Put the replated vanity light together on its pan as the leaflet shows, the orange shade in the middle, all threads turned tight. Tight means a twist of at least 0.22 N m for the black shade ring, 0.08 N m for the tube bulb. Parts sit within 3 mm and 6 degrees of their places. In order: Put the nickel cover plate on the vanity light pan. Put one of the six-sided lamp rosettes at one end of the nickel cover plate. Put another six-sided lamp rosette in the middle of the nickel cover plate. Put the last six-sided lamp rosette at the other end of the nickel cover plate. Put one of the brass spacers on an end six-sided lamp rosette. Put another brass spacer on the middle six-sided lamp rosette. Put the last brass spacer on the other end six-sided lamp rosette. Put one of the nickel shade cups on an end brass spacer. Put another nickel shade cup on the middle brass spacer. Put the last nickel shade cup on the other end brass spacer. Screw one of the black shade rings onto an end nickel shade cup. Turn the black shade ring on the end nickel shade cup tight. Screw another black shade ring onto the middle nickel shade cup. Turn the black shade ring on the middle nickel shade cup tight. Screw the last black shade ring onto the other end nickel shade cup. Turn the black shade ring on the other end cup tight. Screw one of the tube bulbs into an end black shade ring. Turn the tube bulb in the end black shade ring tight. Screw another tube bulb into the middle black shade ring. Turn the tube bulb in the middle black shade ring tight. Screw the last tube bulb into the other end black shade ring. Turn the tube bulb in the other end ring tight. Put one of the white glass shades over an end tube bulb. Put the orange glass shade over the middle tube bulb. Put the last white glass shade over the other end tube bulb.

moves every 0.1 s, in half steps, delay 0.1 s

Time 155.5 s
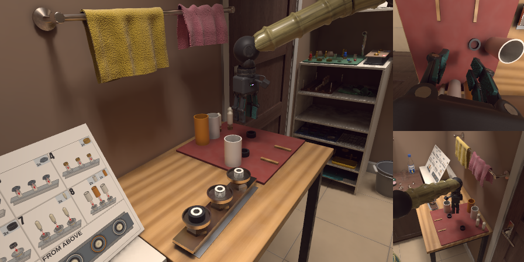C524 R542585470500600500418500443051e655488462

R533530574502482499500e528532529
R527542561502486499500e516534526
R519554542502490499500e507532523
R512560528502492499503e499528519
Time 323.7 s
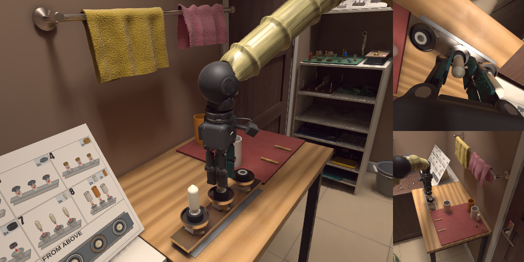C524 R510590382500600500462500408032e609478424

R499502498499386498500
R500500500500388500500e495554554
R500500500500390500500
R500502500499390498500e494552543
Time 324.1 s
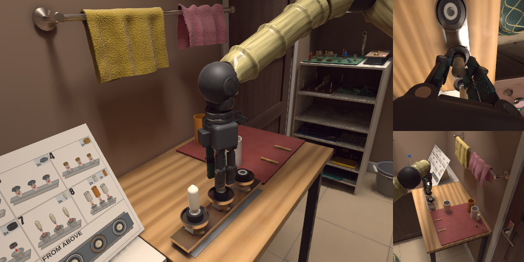C524 R510590382500600500546500411032e608490437

R499502498499390498500
R499502498500394500500e494548535
R500500500500396500500
R500500500499394498500e494544529
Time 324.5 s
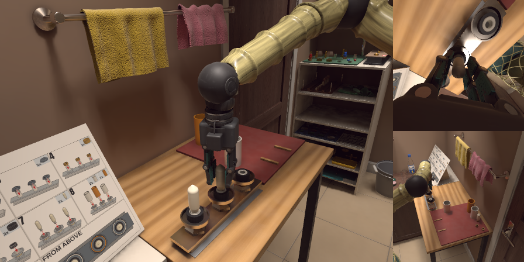C524 R510590382500600500597500474032e607501445

R500500500499394498500
R500502500500394500500e495542525
R501500498500396500500
R499502498500394500500e493540519
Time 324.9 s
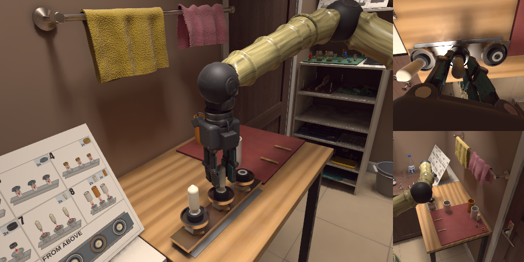C524 R510590382500600500585500553032e606510451

R499500498500396500500
R500502500499400498500e494538516
R500500500499410498480
R500500500500448500500
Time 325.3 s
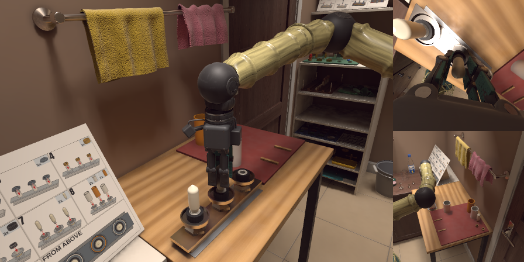C524 R510590382500600500524500597032e605518455

R500500500500482500500
hold
R500500500500508500500
R500500500500540500500e501494498
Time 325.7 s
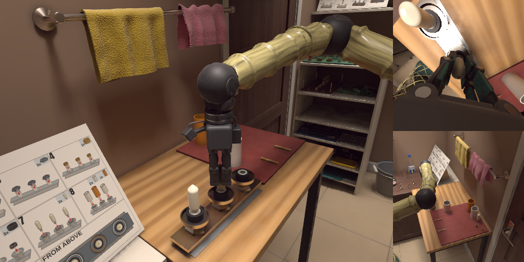C524 R510590382500600500509500600022e604520456

R500500500500576500500
R502500499501596502500e504468486
R502500499501604502500
R500498500500606500500e505464482
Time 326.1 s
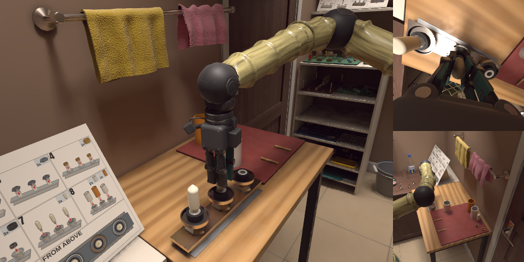C524 R510590382500600500563500578021e605516454

R499498498500606500500
R499498498500606500500e504460478
R499498498502606499500e503460476
R499498498502606499500
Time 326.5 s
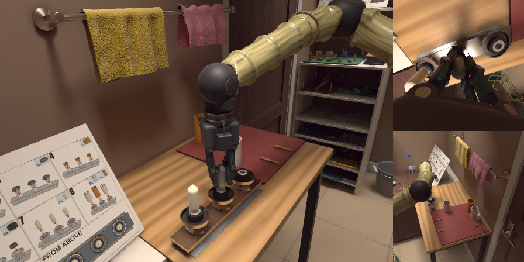C524 R510590382500600500600500508021e606507450

R499498498500606500500e505456469
R499498498500608500500e505456469
R499498498502610499500e506452465
R499498498502610499500
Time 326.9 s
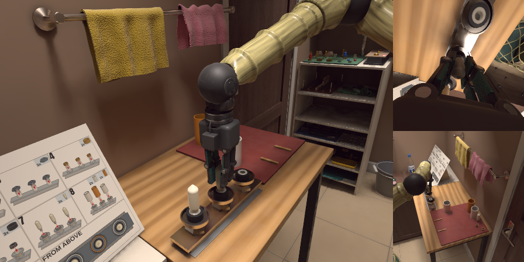C524 R510591382500600499574500433021e607498444

R499498498502610499500e505450455
R499498498502612501500
R499496498501614502500e505446446
R499496498502616499500
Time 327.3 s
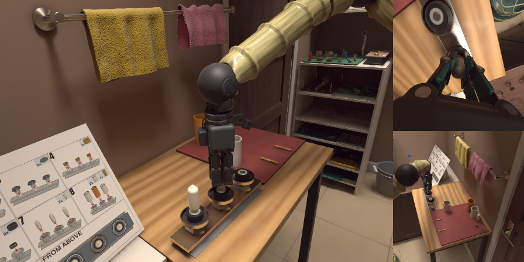C524 R510591382500600500498500400021e608487434

R499496498502616499500e503448432
R499496498502616501500
R499496498502616501500e503450420
R501496498502614499500
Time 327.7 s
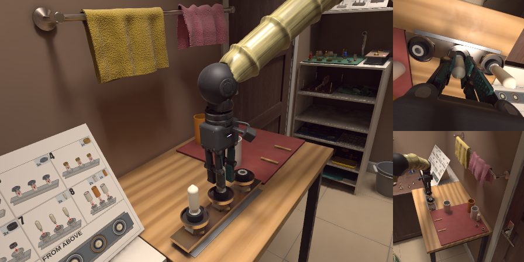C524 R510591382500600499421500439021e609476419

R502494499502606499500
R502494499502590499500e499468427
R502494499502554499500
hold
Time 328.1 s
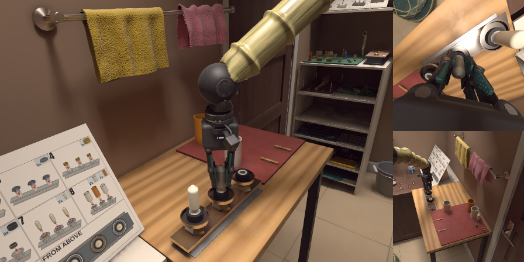C524 R510591382500600499400500508021e609468403

hold
hold
R500494500502468499511
R500494500502434499500e502518549
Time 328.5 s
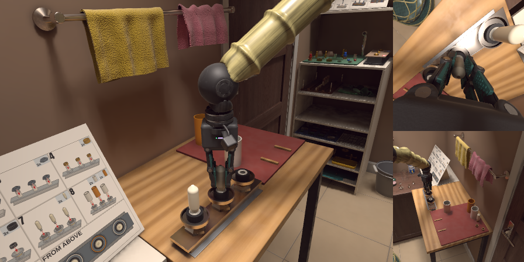C524 R510591382500600500400500508021e609467401

R500496500500410500500
R500504500499392498500e500542584
R500504500499384498500
R500502500500384500500e499550580
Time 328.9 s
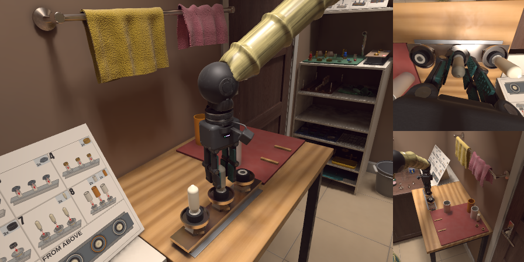C524 R510590382500600500421500439033e609473415

R500500500500386500500
R500500500500384500500e497554566
R499502498499386498500
R500502500499388498500e495554554
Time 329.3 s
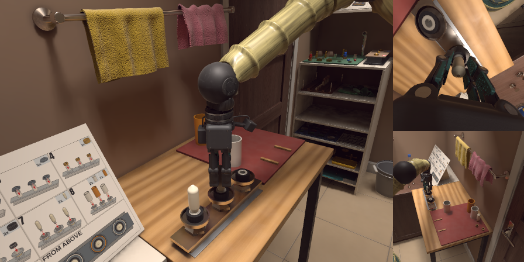C524 R510590382500600500498500400033e609484431

R500500500500390500500
R500500500500390500500e495552545
R501500498500392500500
R500502500500394500500e494548535
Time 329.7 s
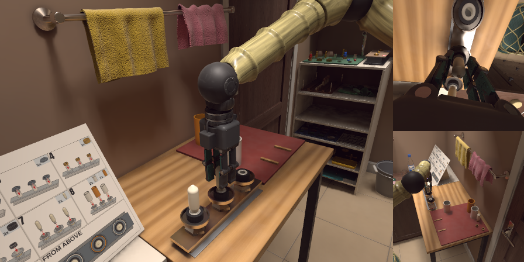C524 R510590382500600500574500432033e608495442

R500502500500394500500
R500502500499394498500e493544527
R500500500499394498500e493544525
R499500498500396500500e494542523
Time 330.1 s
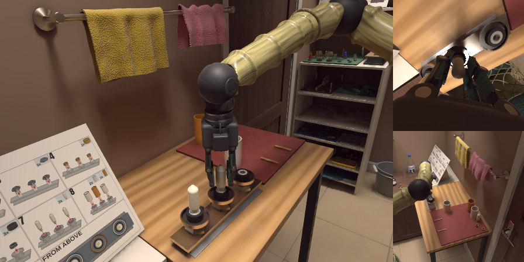C524 R510590382500600500600500507033e606505449

R501500498500396500500
R502502499500394500500e495538518
R500500500500396500500e493540519
R500502500500408500500
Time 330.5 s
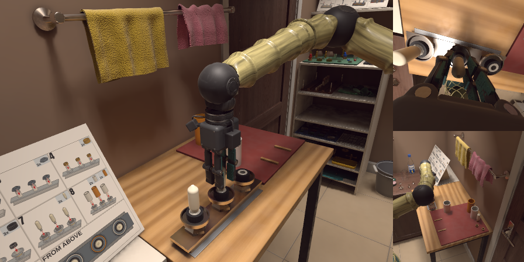C524 R510590382500600500563500577033e605514453

R499500498500426500480e495526510
R499498498500458500500
R500500500500486500500
R500500500
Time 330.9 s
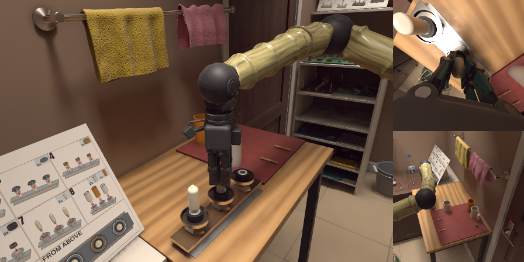C524 R510590382500600500523500597022e605520456

R500500500500506500500
R500500500500526500500
R500500500500552500500
R500500500500578500500e503476489
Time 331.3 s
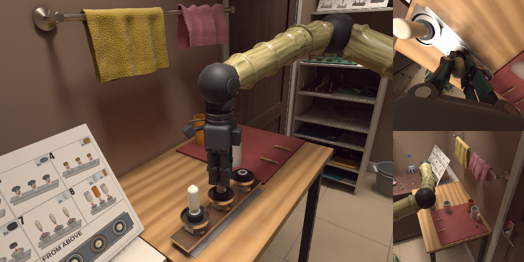C524 R510590382500600500537500593021e605519455

R500500500502596499500
R500500500500604500500e503466482
R500500500500606500500
R500500500500606500500e504462478
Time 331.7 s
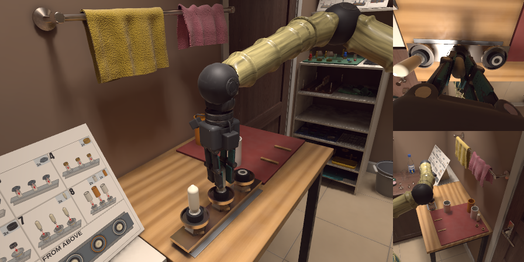C524 R510590382500600500590500544021e606512452

R500500500502606499500
R500500500502606499500e503460474
R500500500502606499500
R500500500502606499500e505454467
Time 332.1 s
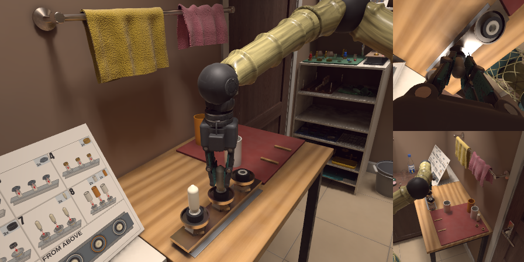C524 R510591382500600500594500465021e607503447

R500500500502608499500
R500498500502610499500e504452459
R500498500502610499500
R500498500502610499500e502450451
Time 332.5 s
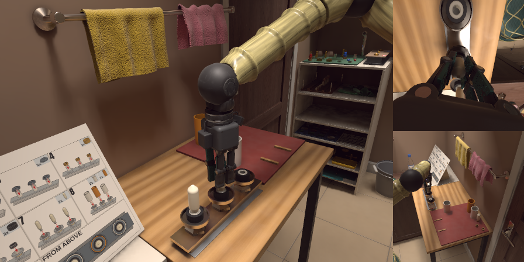C524 R510591382500600499538499407021e608493440

R500498500502612499500
R500498500502616499500e502446439
R500498500502616499500
R500498500502612499500e502450430
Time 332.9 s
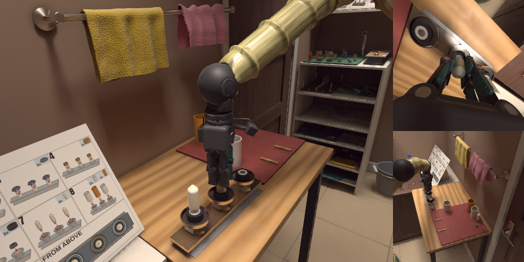C524 R510591382500600499453499412021e609482428

R500496500502594499500
R500496500502570499500
R500496500502558499500e499476456
R500496500502554499500
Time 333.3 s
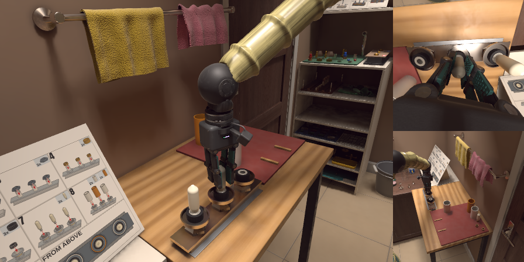C524 R510591382500600499409500459021e609473415

R500496500502552499500
R502496499502548499500e499482461
R500496500502528499500
hold
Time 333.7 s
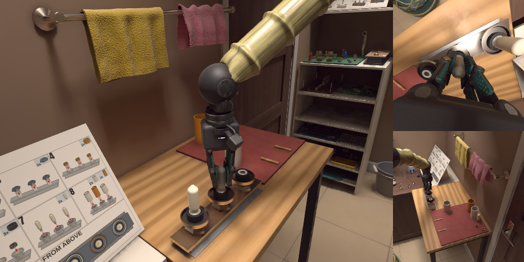C524 R510591382500600500400500494021e609469407

R500496500500502500500
hold
R500496500502500499514
hold
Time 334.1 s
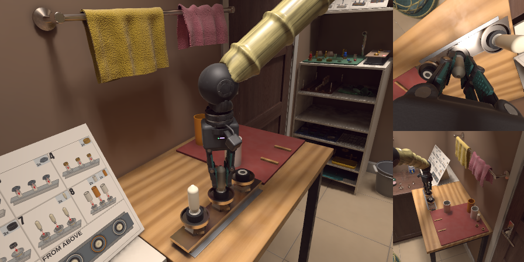C524 R510591382500600500400500496021e609469406

hold
hold
hold
hold
R501500498
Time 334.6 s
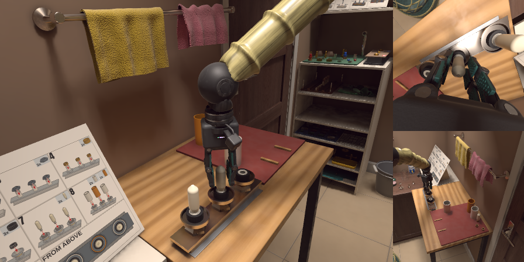C524 R510591382500600500400500496035e609469405

hold
hold
R500474500
R500444500
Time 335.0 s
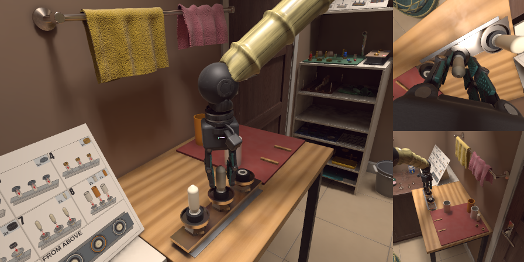C524 R510590382500600500400500496035e609468405

R501416504e535478506
R502406514500502500500
R504424547500508500500
R505448578500512500500
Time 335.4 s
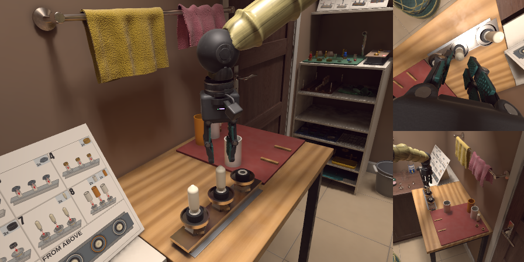C524 R510572385499600500400499497035e616464406

R507480598499514498500e525506547
R507500608499514498500
R507512608500514500500
R508514604500516500500e513516542
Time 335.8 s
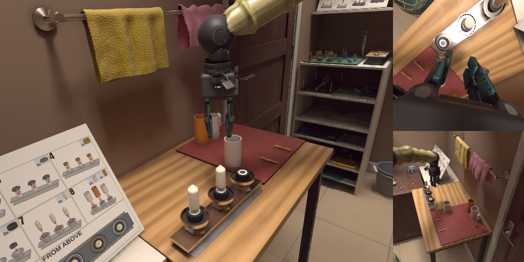C524 R511569407500600500400500508035e622464414

R508512604500516500500e511518545
R507512608502516499500e510518541
R507512608502516499500e508520539
R509512606502514499500e505522538
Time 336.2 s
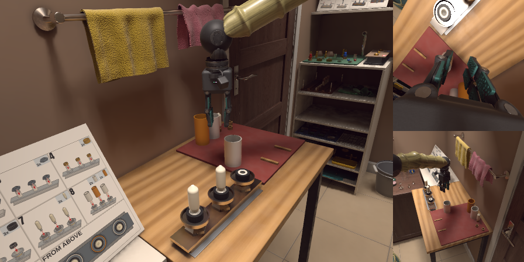C524 R513571430500600499402500520035e624468424

R507512607502514499500e505522536
R507514607502516499500e503526537
R507514607500516500500
R509512606501514502500
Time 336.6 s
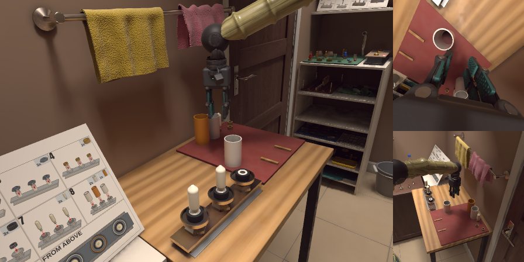C524 R515574454500600499405500531035e625474433

R509512606502514501500
R508510604502516499500e496534535
R506512603502516499500e494538537
R507514608502516499500e492540536
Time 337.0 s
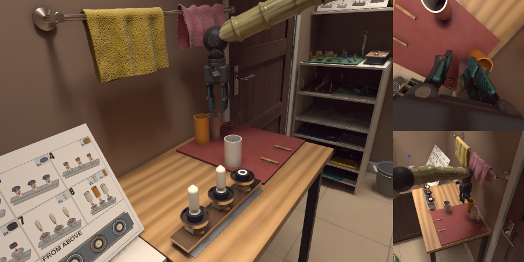C524 R516576478500600499409500542035e625481441

R509512606502514499500e489542534
R508512602502514501500
R506520590502514501500
R505530574502512499503
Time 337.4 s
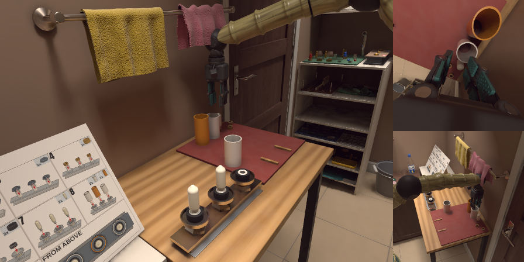C524 R518580501500600500415500552035e623490449

R501536544
R499534517
R500520500
hold
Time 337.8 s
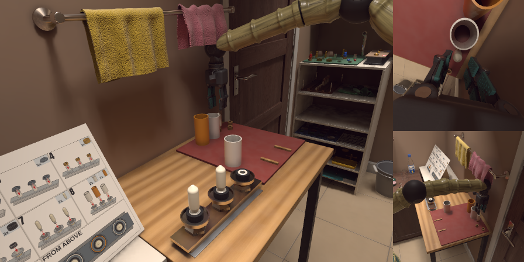C524 R518587510500600500417500555038e620498453

hold
hold
hold
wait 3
R502520499
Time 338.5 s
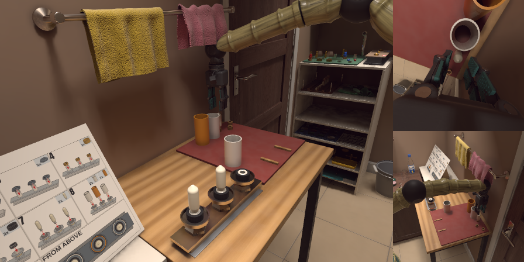C524 R518587510500600500417500555038e620497453

R504542499e502516514
R502554499498502501500
R500556500
R499546498
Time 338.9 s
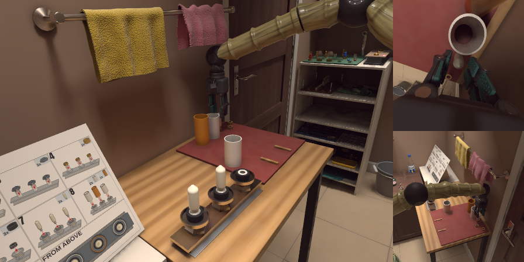C524 R519597510500600499417500556038e619500455

R501536496
R499518498
R500504500
hold
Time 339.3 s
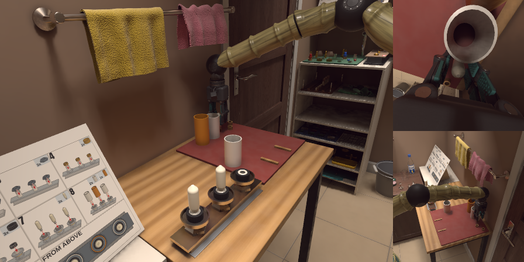C524 R519603510500600499417500556038e618503456

R501498498500500500474
hold
hold
hold
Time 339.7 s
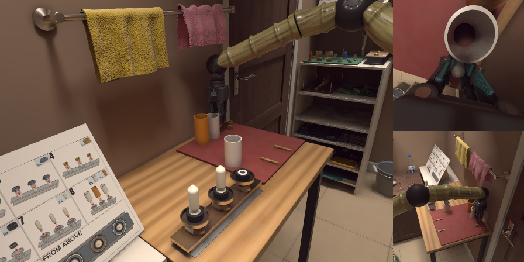C524 R519603509500600499417500556022e618503456

hold
hold
R500472500
R500442500
R499412498e516472489
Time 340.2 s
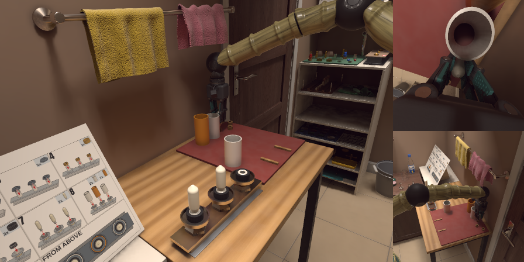C524 R519599510500600499417500556021e618502456

R501400496500496500500e517468487
R501400483500484500500e520460484
R501410462500468500500e525460484
R501434441500448500500e531462486
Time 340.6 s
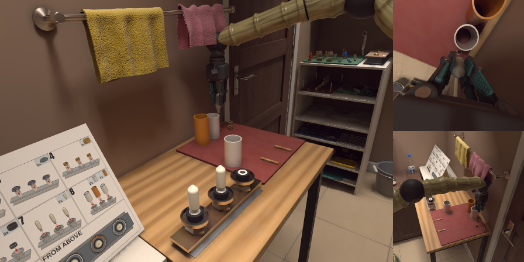C524 R519578507499600500412500548021e622495453

R505464427499432498500e534470494
R504484422499426498500e533474498
R503496420500426500500e532482503
R504498417498426501500e531488505
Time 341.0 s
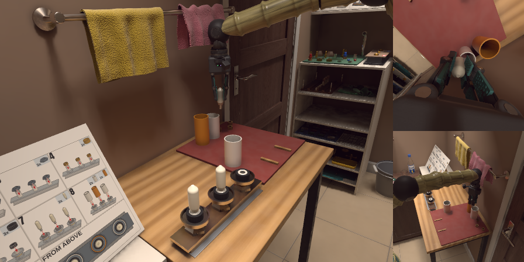C524 R520571491500600501400500499021e630487451

R504502417498426499500e525492507
R504502422498428499500e521496508
R504504422500428500500e519498509
R506504421500428500500e517500509
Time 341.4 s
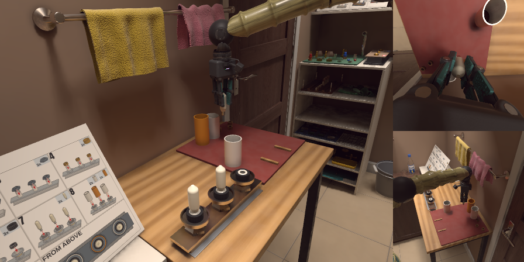C524 R521572473500600500416500445021e636485452

R505502419498426499500e513502509
R504502417498426499500e511506509
R503504420498426501500e509508510
R505504419498426501500e505508509
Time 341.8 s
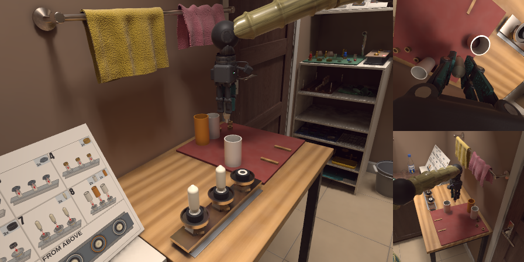C524 R522572455500600500459500409021e639485454

R505502419500426500500e500508508
R503502420500426500500e497510509
R503504420498428499500e494512508
R506504421498428499500e492512507
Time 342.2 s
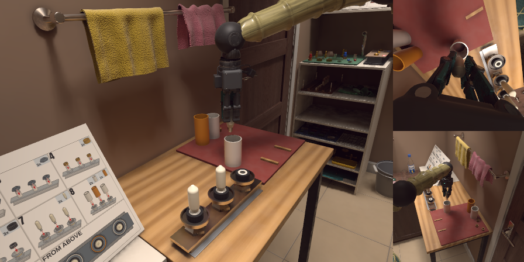C524 R523573438499600500515501401021e639486455

R506502421500428500500e489512505
R505502419500426500500e487514504
R503504420499426498500e482514503
R504508422500428500500e478516502
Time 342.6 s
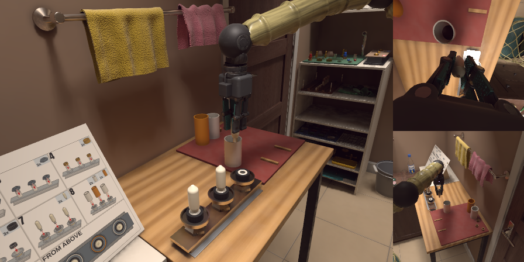C524 R525574420500600501566501425021e637489456

R504514424498430501500
R504526430498436499500
R504538443498448499500
R502542464500468500500e479524506
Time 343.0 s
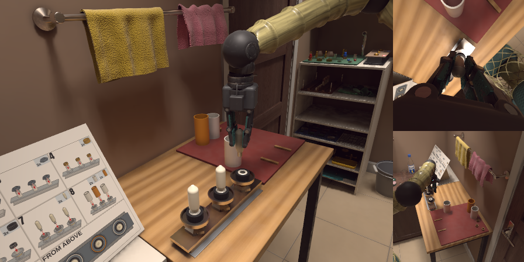C524 R526578404500600500594500467021e631492456

R500536485500486500500
R501522496
hold
hold
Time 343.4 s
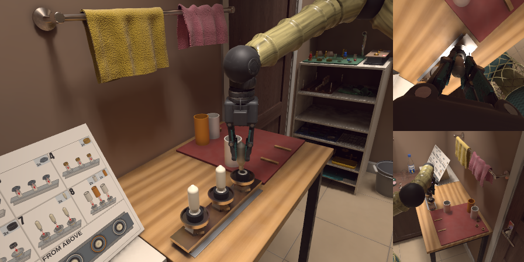C524 R526585401500600500597500477021e628496457

hold
hold
R500500500
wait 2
R501500498501500502500
R505502496499500502500
